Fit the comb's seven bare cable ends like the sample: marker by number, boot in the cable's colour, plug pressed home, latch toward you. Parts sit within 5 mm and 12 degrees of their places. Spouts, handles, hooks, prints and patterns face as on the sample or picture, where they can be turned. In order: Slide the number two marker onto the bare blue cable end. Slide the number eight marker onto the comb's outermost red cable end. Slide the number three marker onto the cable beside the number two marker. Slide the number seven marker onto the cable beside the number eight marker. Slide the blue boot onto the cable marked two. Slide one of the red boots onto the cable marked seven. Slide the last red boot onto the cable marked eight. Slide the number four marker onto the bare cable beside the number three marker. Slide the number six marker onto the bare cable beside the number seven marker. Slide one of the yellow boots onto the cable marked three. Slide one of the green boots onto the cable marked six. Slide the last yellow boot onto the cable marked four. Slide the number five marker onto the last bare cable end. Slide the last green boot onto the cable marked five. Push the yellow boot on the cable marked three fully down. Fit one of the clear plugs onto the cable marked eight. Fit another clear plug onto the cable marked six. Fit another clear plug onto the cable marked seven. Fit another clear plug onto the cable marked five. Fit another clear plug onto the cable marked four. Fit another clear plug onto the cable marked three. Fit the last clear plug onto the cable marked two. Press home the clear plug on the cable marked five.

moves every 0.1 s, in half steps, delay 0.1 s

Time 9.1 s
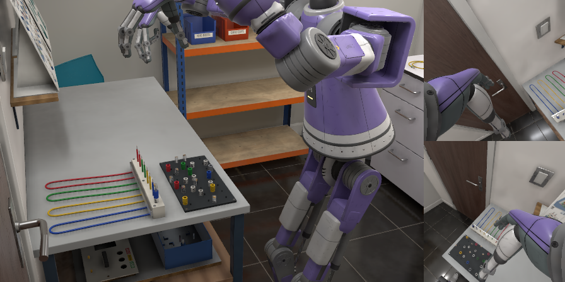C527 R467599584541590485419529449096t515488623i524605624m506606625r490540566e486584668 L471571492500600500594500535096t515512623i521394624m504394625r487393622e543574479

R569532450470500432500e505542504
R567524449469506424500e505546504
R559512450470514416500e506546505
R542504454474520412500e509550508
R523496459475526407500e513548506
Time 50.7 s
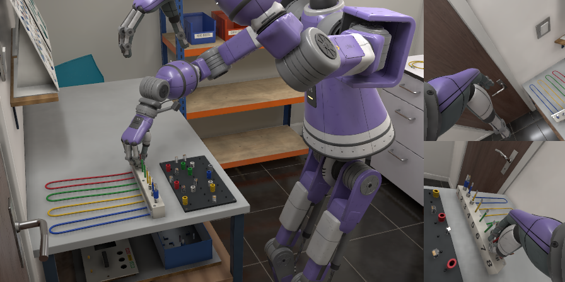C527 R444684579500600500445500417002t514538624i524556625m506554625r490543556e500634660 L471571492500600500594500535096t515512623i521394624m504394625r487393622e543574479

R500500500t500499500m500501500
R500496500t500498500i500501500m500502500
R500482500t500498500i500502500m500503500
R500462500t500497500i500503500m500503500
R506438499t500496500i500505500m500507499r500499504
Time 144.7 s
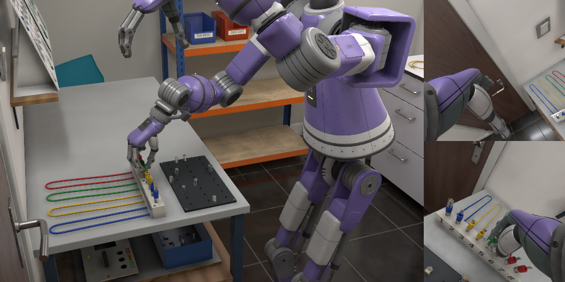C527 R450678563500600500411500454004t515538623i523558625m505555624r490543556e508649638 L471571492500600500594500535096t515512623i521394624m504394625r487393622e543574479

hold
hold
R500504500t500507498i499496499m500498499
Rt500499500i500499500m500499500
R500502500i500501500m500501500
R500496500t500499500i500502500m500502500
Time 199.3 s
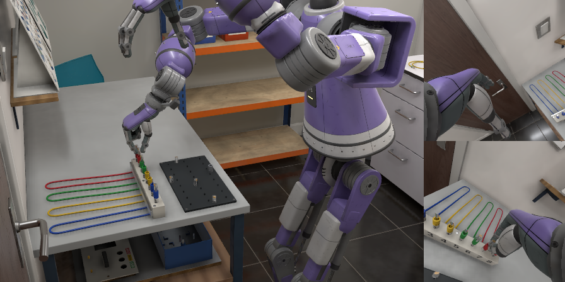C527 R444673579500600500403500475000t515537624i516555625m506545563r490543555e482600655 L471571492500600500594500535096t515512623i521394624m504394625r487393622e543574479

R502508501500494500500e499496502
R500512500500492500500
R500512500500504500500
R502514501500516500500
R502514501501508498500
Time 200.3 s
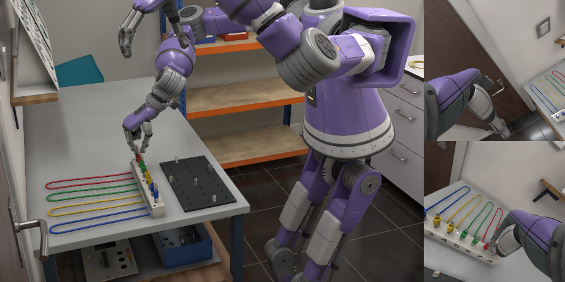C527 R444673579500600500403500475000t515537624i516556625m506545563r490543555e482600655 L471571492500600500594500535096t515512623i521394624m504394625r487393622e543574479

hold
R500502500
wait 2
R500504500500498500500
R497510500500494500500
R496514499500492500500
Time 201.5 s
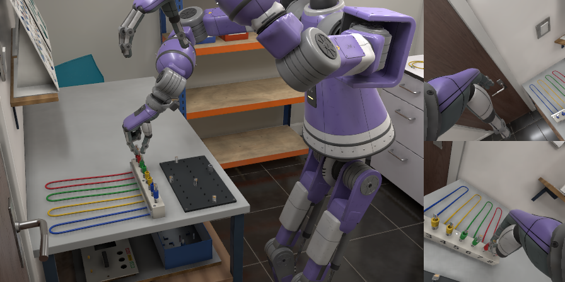C527 R444674578500600500402500478000t514536624i516554625m506545563r490543555e482601655 L471571492500600500594500535096t515512623i521394624m504394625r487393622e543574479

R500498500
R500498500
Rt503517494i502488496
hold
hold
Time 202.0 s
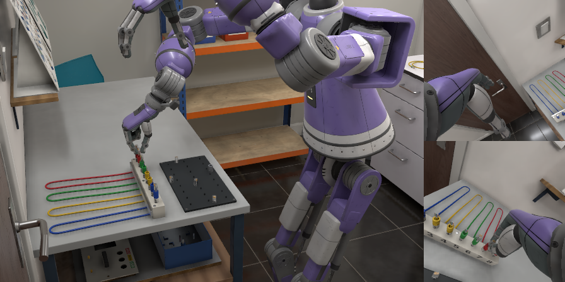C527 R444673579500600500403500475000t515536624i516555625m506545563r490543555e482600655 L471571492500600500594500535096t515512623i521394624m504394625r487393622e543574479

R500498500e498492499
Rt503513496i502490496
R500498500t501504499i501497499
Rt500499500i500501500
Rt500498500
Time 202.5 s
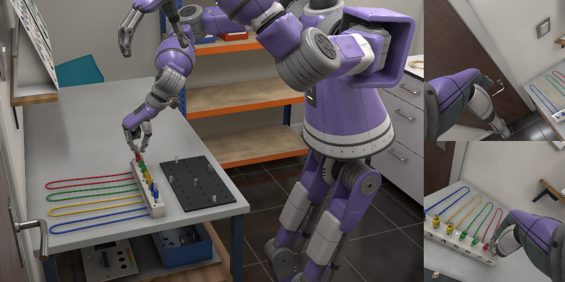C527 R444672579500600500403500475000t515537624i516556625m506545563r490543555e482599655 L471571492500600500594500535096t515512623i521394624m504394625r487393622e543574479

Rt500498500i500501500
Rt500498500i500502500
Rt500496500i499504500
hold
Rt500498500i499504500m500498503r500498504
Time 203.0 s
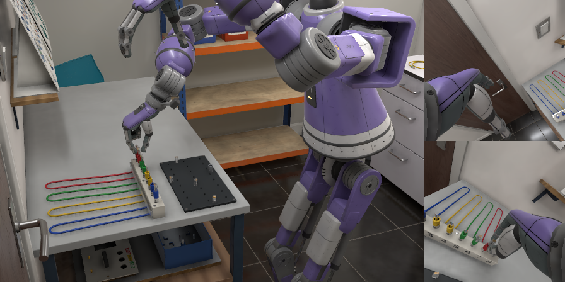C527 R444672579500600500403500475003t515534624i516558626m506545563r490543555e482599655 L471571492500600500594500535096t515512623i521394624m504394625r487393622e543574479

Rm500497505r500497506
Rm500500506r500498508
Rm500500504
Rr500500504
Rm500500502r500500503
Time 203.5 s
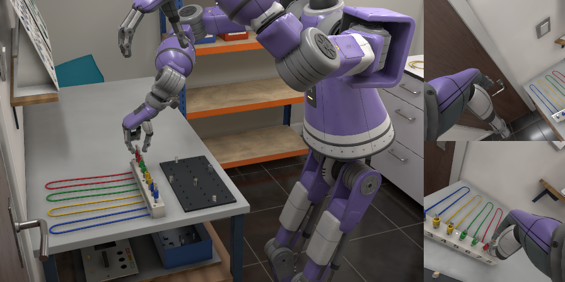C527 R444672579500600500403500475007t515531624i515563626m506543569r490541563e482599655 L471571492500600500594500535096t515512623i521394624m504394625r487393622e543574479

Rm500500502
Rt500498500i500502500m500500502
Rm500500502
Rm500500502
Rm500500502
R500498500m500501502
R500490500
R500480500
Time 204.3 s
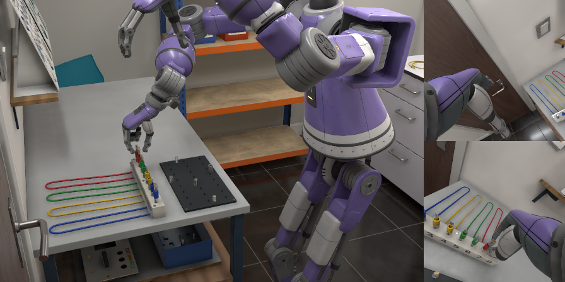C527 R444672579500600500403500475010t515529624i515565626m507543573r490541566e482599655 L471571492500600500594500535096t515512623i521394624m504394625r487393622e543574479

R500478500
R500478500500494500500
R500486500500470500500
R499494502500444500500
R500500500500432500500e509478528
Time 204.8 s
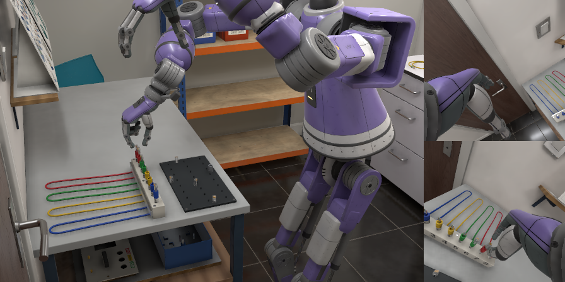C527 R444667578500600500406500466010t515529624i515565626m507544574r490541566e482596658 L471571492500600500594500535096t515512623i521394624m504394625r487393622e543574479

R500502500500430500500
R500502500501432498500
R500500500501432498500e498468496
R498498499500438500500
R497498500499442502500
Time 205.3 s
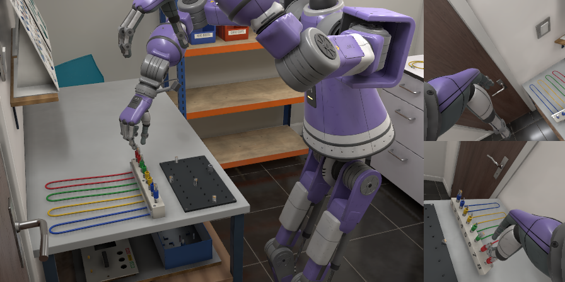C527 R444668579501600501445501417010t515529624i515565626m507544574r490541566e483590662 L471571492500600500594500535096t515512623i521394624m504394625r487393622e543574479

R500504500500442500500
R500500500498434499500
R501500498498430499500
R501500498498428499500
R501504498500438500500
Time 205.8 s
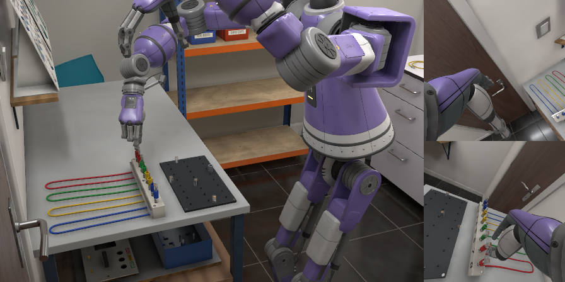C527 R443667578500600500500500400010t515529624i515565626m507544574r490541566e483596658 L471571492500600500594500535096t515512623i521394624m504394625r487393622e543574479

R501514498500466500500
R501522498
R502526501
R499522502t500504500i500495500
R499512502t500505500i500494500
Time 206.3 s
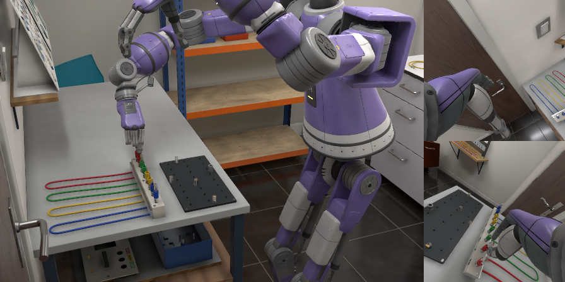C527 R444671578500600500528500404010t515529624i515565626m507544574r490541566e481602651 L471571492500600500594500535096t515512623i521394624m504394625r487393622e543574479

Ri500494500
R500500500t500504500i501494500
Rt500504500i501494500
Rt500504500i500498499
Ri501495498
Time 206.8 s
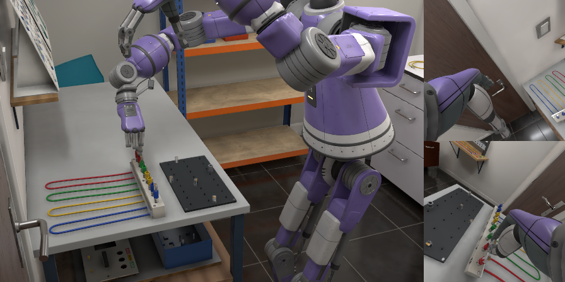C527 R444673578500600500528500404002t515534625i516558626m507544574r490541566e482603651 L471571492500600500594500535096t515512623i521394624m504394625r487393622e543574479

Rt501507497i502490496m500500498r500500498
Rt501512495i502485495m500500497r500500497
Rm500500497
Rt501512496i502486495m500500497r500500497
R500496500m500500497r500500497
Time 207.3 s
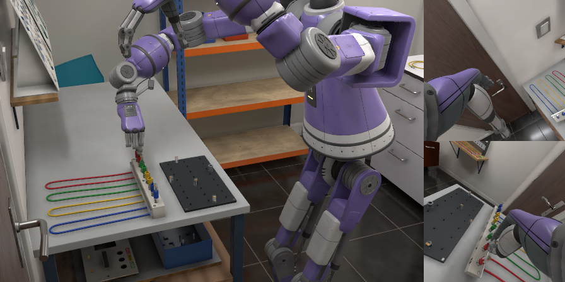C527 R444673578500600500528500404000t515536624i516557626m507544572r490541563e482603651 L471571492500600500594500535096t515512623i521394624m504394625r487393622e543574479

R500494500m500500497
Rm500500497r500500497
hold
Rt502512496m500500497r500501497
hold
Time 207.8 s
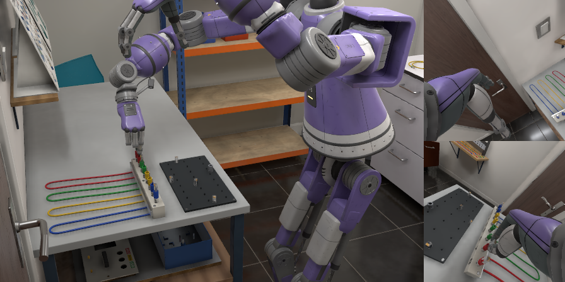C527 R444672578500600500528500404000t515536624i516556626m507544568r490541560e481602651 L471571492500600500594500535096t515512623i521394624m504394625r487393622e543574479

R500502500t502516494i503483493m500500497r500501498
R500506500500500503500t502517494i503481492m500500497r500501498
R502510501498498506500m500501498
R502510501497492507500t502517494r500501499
R500510500499494504500e499498502
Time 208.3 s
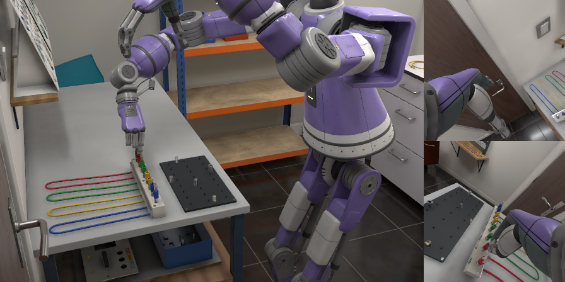C527 R444673578499600500528500404000t515536624i516556625m507544564r490542556e482603652 L471571492500600500594500535096t515512623i521394624m504394625r487393622e543574479

R500512500502512494500e497496497
R500514500503516490500
R500514503500496503500
R502516501498484509500
R502516501501498498500
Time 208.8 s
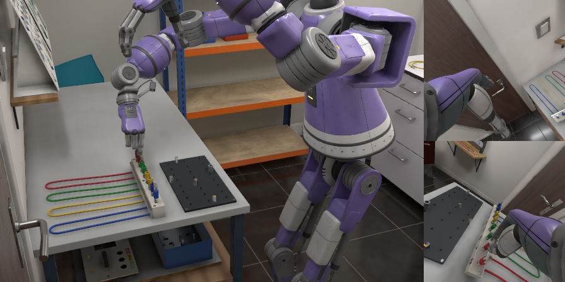C527 R444674578499600500525500403000t515536624i516556625m507545563r490543556e482602652 L471571492500600500594500535096t515512623i521394624m504394625r487393622e543574479

R499512502503510490500
R499502502503504493500
R499498502501496498500
hold
hold
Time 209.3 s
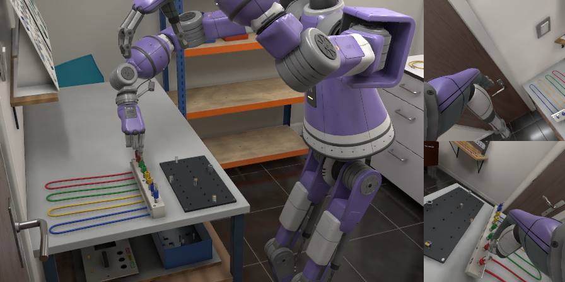C527 R444674578500600500528500404000t515536624i516556625m507545563r490543556e481603651 L471571492500600500594500535096t515512623i521394624m504394625r487393622e543574479

R500500500
hold
R499502502500498500500t504523490i505477489
R499510502500490500500t504525489i505475488
R500516500i505474488
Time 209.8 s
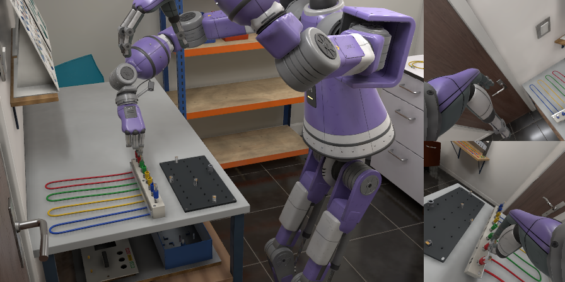C527 R444674578500600500530500405000t515536624i516556625m507545563r490543556e481603651 L471571492500600500594500535096t515512623i521394624m504394625r487393622e543574479

R502518501501512498500
R502520501501518498500
R502522501500498500500
R500522500500486500500
R502524501503498500500
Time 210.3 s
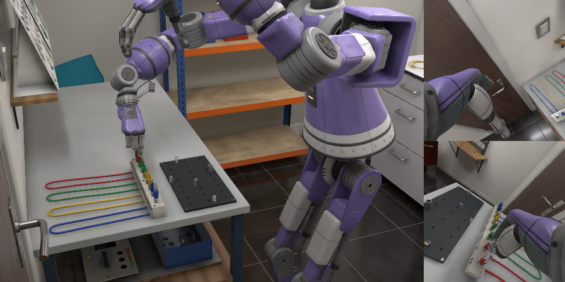C527 R444675578500600499529499404000t515536623i516555625m507545563r490543556e482604651 L471571492500600500594500535096t515512623i521394624m504394625r487393622e543574479

R502518501503510500500
R500516503501504498500
R500512503501496498500
R500502503
R500494503e497488503
